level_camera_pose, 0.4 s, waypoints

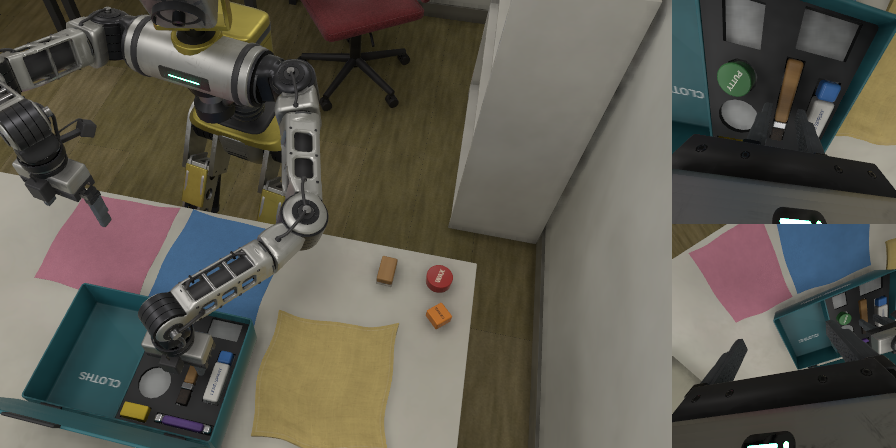R -463 822 604, 0 100 0, 92 0 -39, 110. L -276 1039 396, -1 100 0, 97 0 -23, 32. Base. Camera 1132, 0 82 57, 100 0 0
R384705401500600500592500461110 L431760349499600500597500477032 B500500500

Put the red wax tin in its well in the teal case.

L435746351500600499598500478032
